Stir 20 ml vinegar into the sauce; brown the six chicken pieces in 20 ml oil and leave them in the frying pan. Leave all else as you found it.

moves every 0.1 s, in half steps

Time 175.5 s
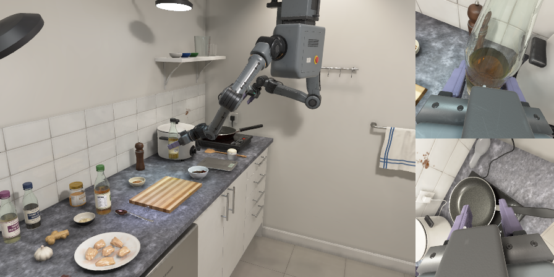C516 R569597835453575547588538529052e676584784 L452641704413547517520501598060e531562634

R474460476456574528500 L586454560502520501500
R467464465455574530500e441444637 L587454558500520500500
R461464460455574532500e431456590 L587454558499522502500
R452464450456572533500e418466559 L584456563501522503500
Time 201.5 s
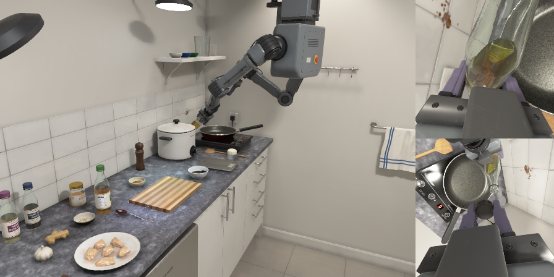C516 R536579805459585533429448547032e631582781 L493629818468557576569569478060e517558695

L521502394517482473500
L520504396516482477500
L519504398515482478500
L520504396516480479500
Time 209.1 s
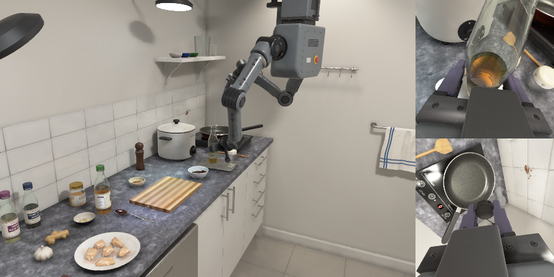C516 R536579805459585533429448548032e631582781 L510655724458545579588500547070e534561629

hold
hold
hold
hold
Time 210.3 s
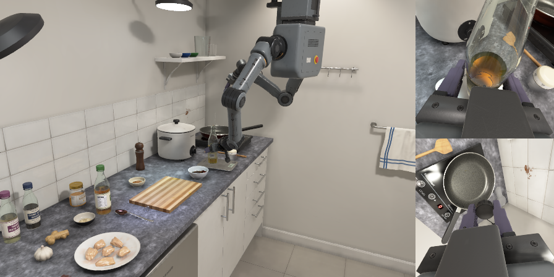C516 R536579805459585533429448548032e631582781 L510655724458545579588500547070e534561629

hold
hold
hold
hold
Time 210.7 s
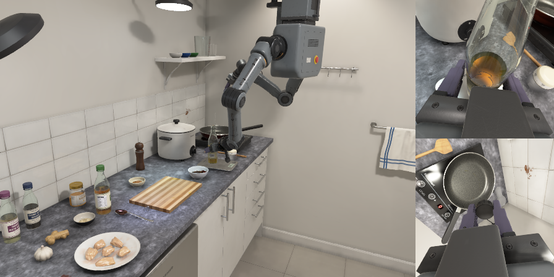C516 R536579805459585533429448548032e631582781 L510655724458545579588500547070e534561629

hold
hold
hold
hold
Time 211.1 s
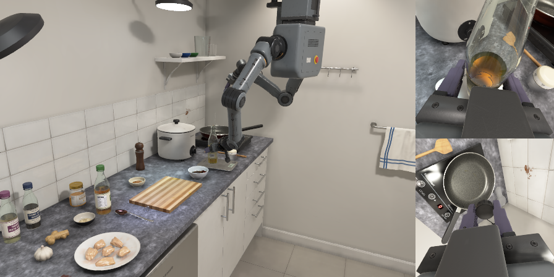C516 R536579805459585533429448548032e631582781 L510655724458545579588500547070e534561629

hold
hold
hold
hold
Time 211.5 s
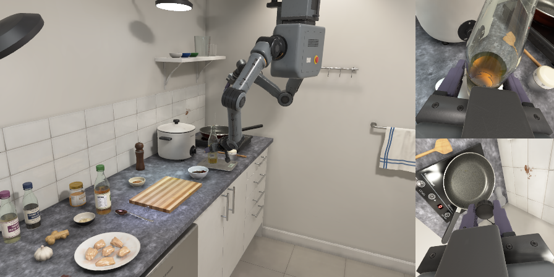C516 R536579805459585533429448548032e631582781 L510655724458545579588500547070e534561629

hold
hold
hold
hold
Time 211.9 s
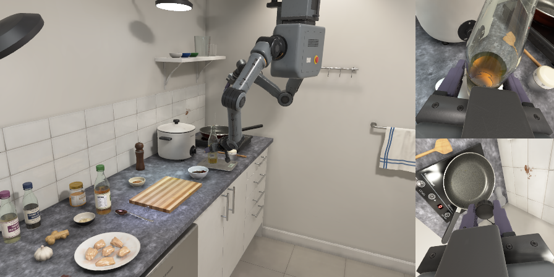C516 R536579805459585533429448548032e631582781 L510655724458545579588500547070e534561629

hold
hold
hold
hold
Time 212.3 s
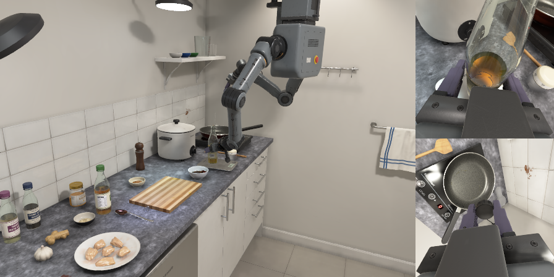C516 R536579805459585533429448548032e631582781 L510655724458545579588500547070e534561629

hold
hold
hold
hold
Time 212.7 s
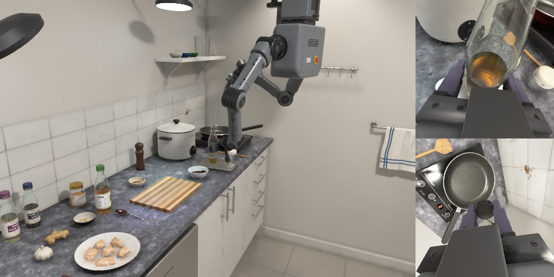C516 R536579805459585533429448548032e631582781 L510655724458545579588500547070e534561629

hold
hold
hold
hold
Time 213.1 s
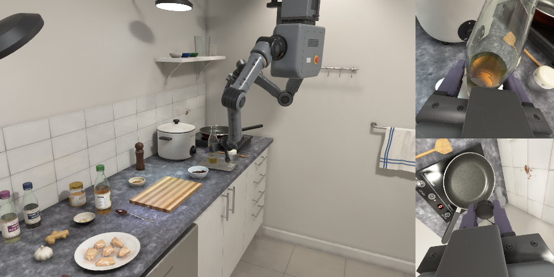C516 R536579805459585533429448548032e631582781 L510655724458545579588500547070e534561629

hold
hold
hold
hold
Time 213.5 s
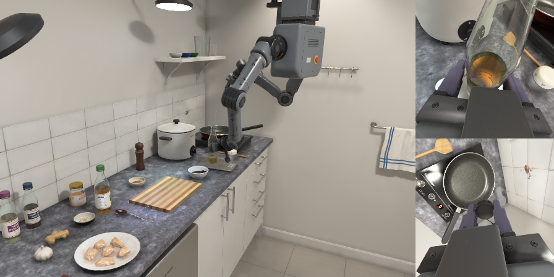C516 R536579805459585533429448548032e631582781 L510655724458545579588500547070e534561629

hold
hold
hold
L500500500500500500460
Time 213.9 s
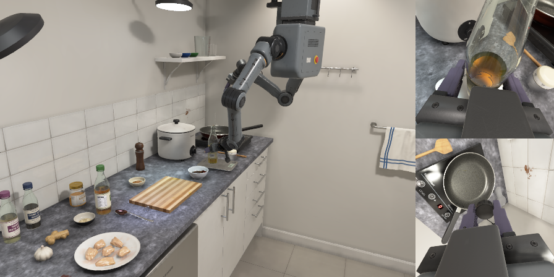C516 R536579805459585533429448548032e631582781 L510655724458545579588500547070e534561629

L500500500500500500460
L500500500500500500460
hold
L500500500500500500460
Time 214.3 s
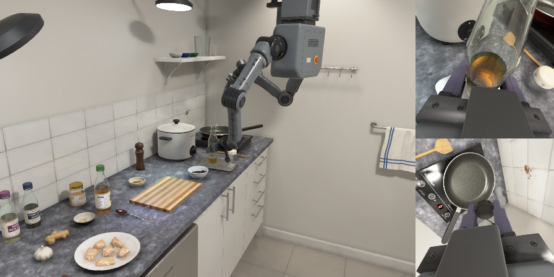C516 R536579805459585533429448548032e631582781 L510655724458545579588500547060e534561629

L500500500500500500490
L500488500500500500490
L500464500500500500490
L498434503
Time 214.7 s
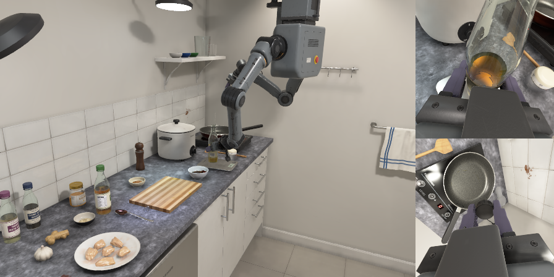C516 R536579805459585533429448548032e631582781 L511652724458545579588500547060e533558628

L496414502
L496410516498502503500
L493418542494508510500e468462496
L486438570491514516500
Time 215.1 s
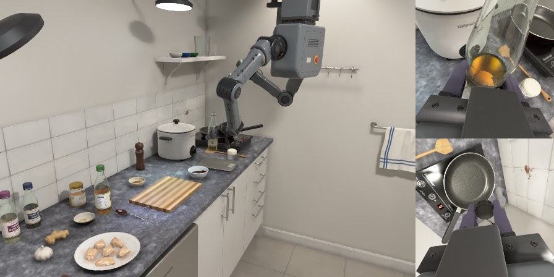C516 R536579805459585533429448548032e631582781 L510634728458546578589505545060e526548623

L482464589489516519500
L481482599488518521500
L482492605487520523500
L479492603485520522500
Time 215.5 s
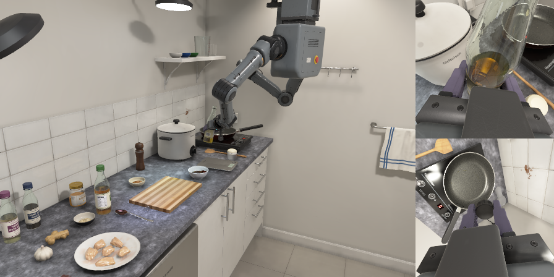C516 R536579805459585533429448548032e631582781 L506629750462547579592523531060e522553633

L480492601485518522500
L479492603485518522500e477522577
L480492604485518522500e476518583
L479490603485518522500e480514585
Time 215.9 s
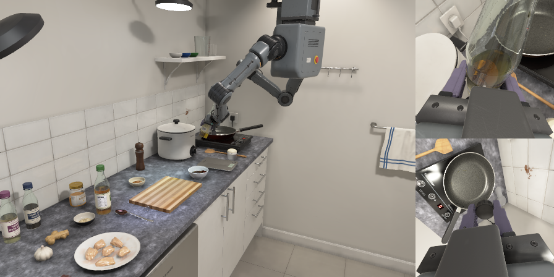C516 R536579805459585533429448548032e631582781 L502628770464550579591539516060e518558650

L482492600485520522500
L481492602485520522500
L480492601485518522500
L480492601484518523500
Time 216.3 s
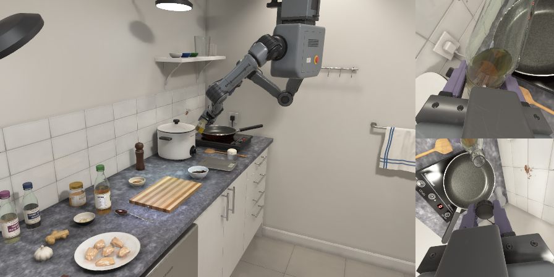C516 R536579805459585533429448548032e631582781 L497627795468553578582557496060e515560670

L480492601484518523500
L480494597486518524500
L479502587484516528500e508482603
L481514563484512532500e514484588
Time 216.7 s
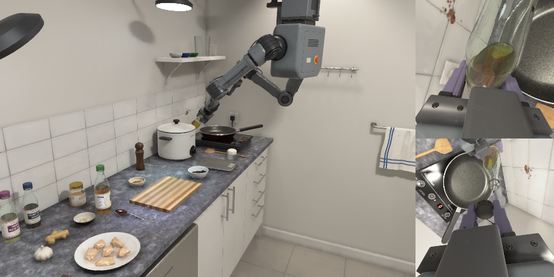C516 R536579805459585533429448548032e631582781 L492627817467556576568570477060e516558693

L481520533488506534500e518496561
L484528507490502534500
L486526497491500532500
L490520494493500528500
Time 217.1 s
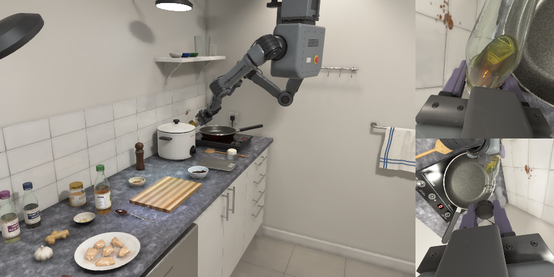C516 R536579805459585533429448548032e631582781 L489632821456553572547582469060e520558704

L491514495495498525500
L493508496494498522500
L494502499495500520500
L494500499496500519500
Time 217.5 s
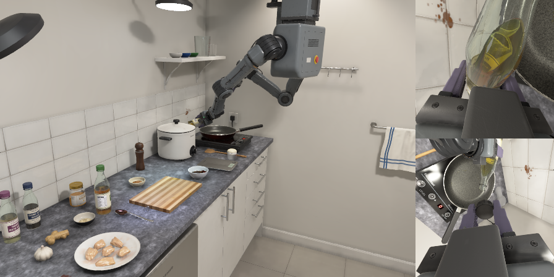C516 R536579805459585533429448548032e631582781 L487634821446547570532588465060e524559707

L494500499495500518500
L497498498497500514500
hold
hold
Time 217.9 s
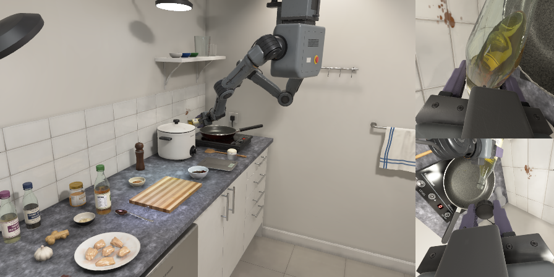C516 R536579805459585533429448548032e631582781 L486635820442543569523590463060e526560709

hold
L499498502
hold
hold
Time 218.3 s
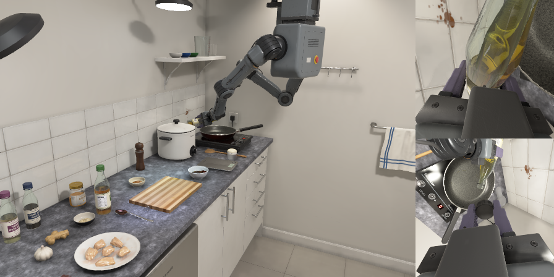C516 R536579805459585533429448548032e631582781 L486635820442544569524590463060e526560709

L500498500
hold
hold
hold
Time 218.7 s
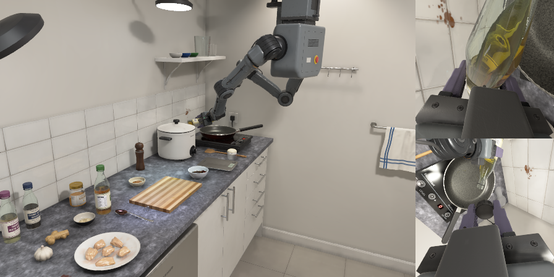C516 R536579805459585533429448548032e631582781 L486635820442544569524590463060e526560709

hold
hold
hold
hold
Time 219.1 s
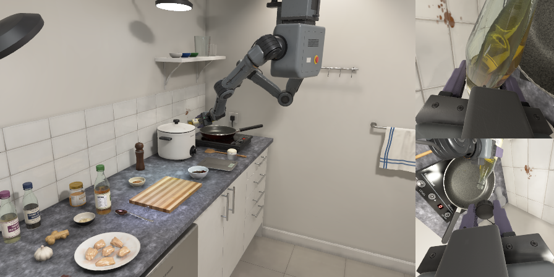C516 R536579805459585533429448548032e631582781 L486635820442544569524590463060e526560709

hold
hold
hold
hold
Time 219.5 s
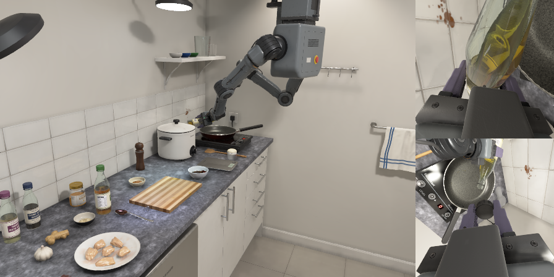C516 R536579805459585533429448548032e631582781 L486635820442544569524590463060e526560709

hold
hold
hold
hold
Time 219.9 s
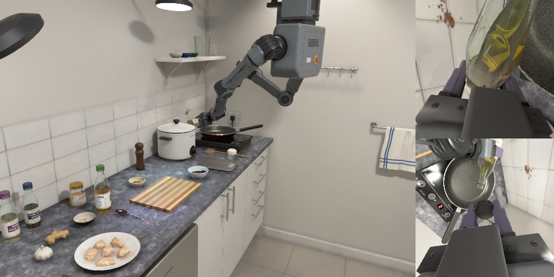C516 R536579805459585533429448548032e631582781 L486635820442544569524590463060e526560709

hold
hold
hold
L499498502499500502500
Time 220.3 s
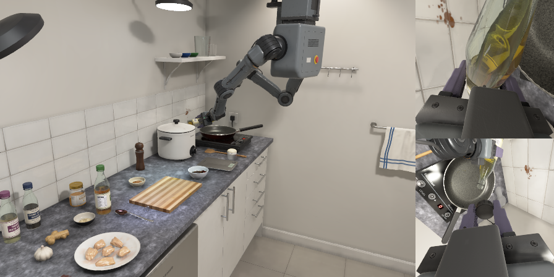C516 R536579805459585533429448548032e631582781 L486635820442544569524590463060e526560709

hold
L499496502499500502500
L497494501499500502500
L497494501499500502500
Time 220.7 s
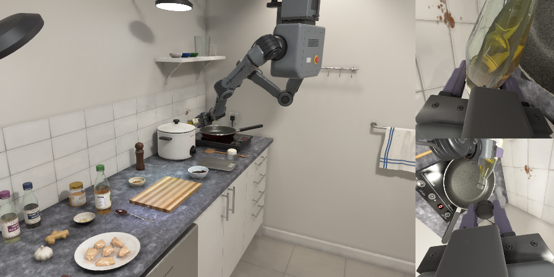C516 R536579805459585533429448548032e631582781 L486635820441544568523590462060e526559710

L498494499499500502500
L500494500501500503500
L500496500501500503500
L502496501499500502500
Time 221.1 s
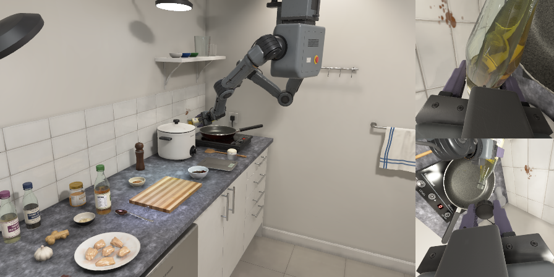C516 R536579805459585533429448548032e631582781 L486634820441543568521590462060e526559710

L500494500499500502500
hold
L500496500501500503500
L500496500
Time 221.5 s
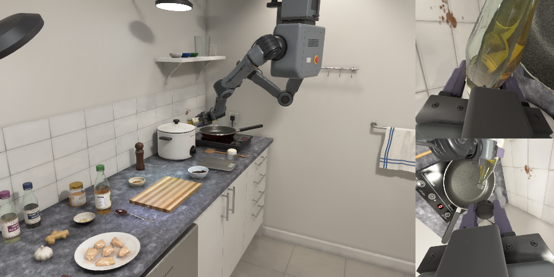C516 R536579805459585533429448548032e631582781 L486633820440543568520590461060e526559710

hold
L497496501
L499496502499500502500
hold
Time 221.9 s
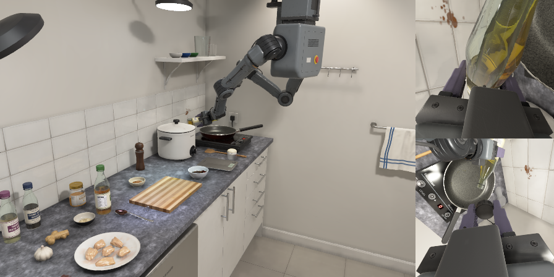C516 R536579805459585533429448548032e631582781 L486633820440542568519590461060e526559710

L500496500
hold
hold
hold
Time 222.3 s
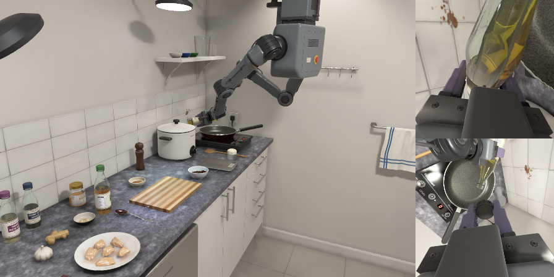C516 R536579805459585533429448548032e631582781 L486633820440542568519590461060e525559710

hold
L502504501502500497500
L502510501505500491500
L503510502504500484500
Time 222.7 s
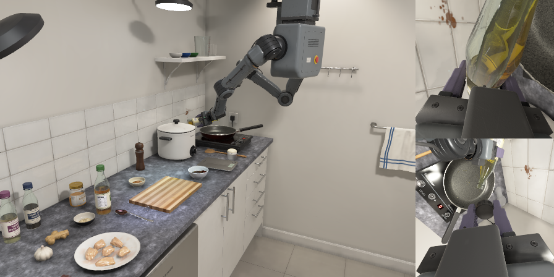C516 R536579805459585533429448548032e631582781 L486634820441543568522590462060e526559710

L503506502506500478500
L505500503508500474500
L509500500509500473500
L506498501505500482500
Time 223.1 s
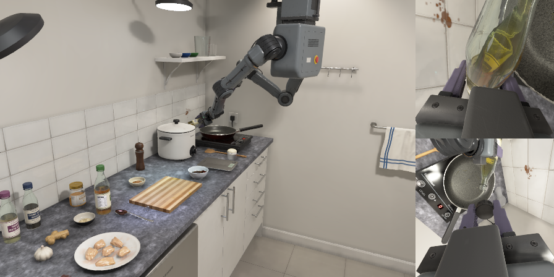C516 R536579805459585533429448548032e631582781 L487635821450550571538586467060e524559706

hold
hold
hold
hold
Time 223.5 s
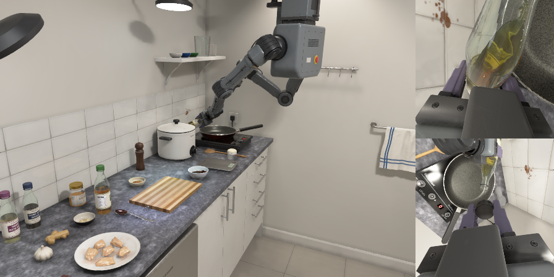C516 R536579805459585533429448548032e631582781 L488635821451551571540585467060e524559706

hold
hold
L497498501
hold
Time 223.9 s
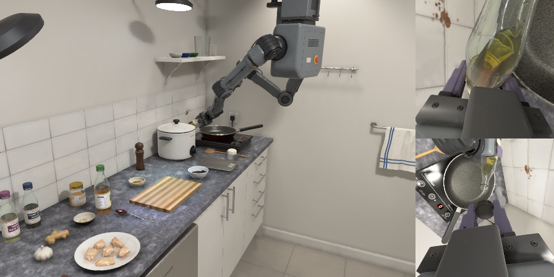C516 R536579805459585533429448548032e631582781 L488635821451551571540585467060e524559706

L499498502
hold
hold
hold
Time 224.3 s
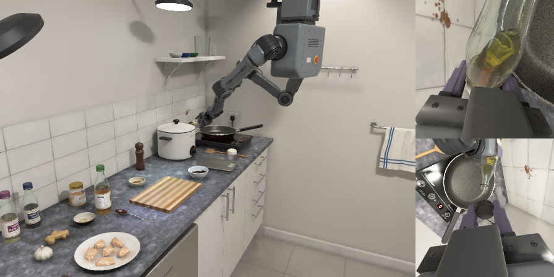C516 R536579805459585533429448548032e631582781 L488635821451551571540585467060e524559706

hold
L497498498498500508500
L493496496497500514500
L495496497496500516500
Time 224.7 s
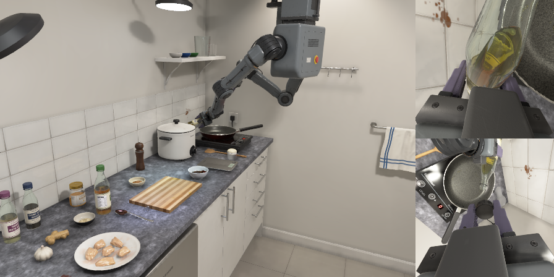C516 R536579805459585533429448548032e631582781 L487635821449550570537586466060e524560707

L496496500497500514500
L497496501498500512500
L497496501498500512500
L498498499497498510500
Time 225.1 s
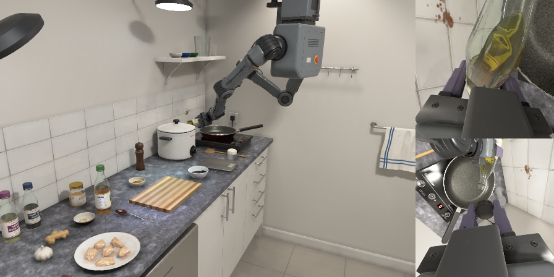C516 R536579805459585533429448548032e631582781 L486635820443545569527589463060e526560709

L498498499499500506500
L499494502500500504500
L497492501500500504500
L500492500500500504500
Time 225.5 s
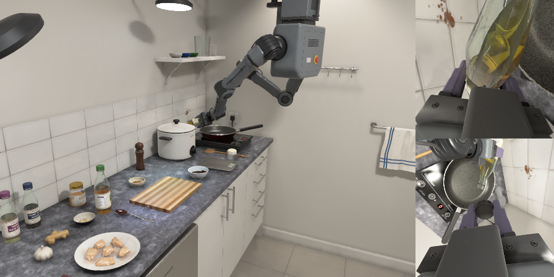C516 R536579805459585533429448548032e631582781 L486634820441544568523590463060e526560709

L498494499498500503500
L499494502498500503500
L499492502501500503500
L500494500501500503500
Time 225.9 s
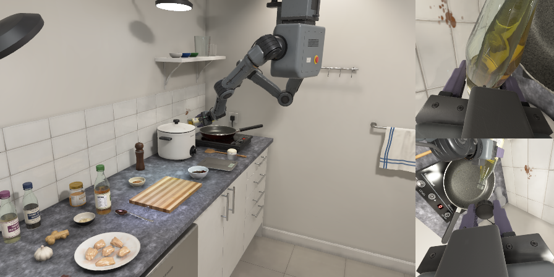C516 R536579805459585533429448548032e631582781 L486633820440543568521590462060e526560709

Le495494504
L499494502
L499494502499500502500
hold
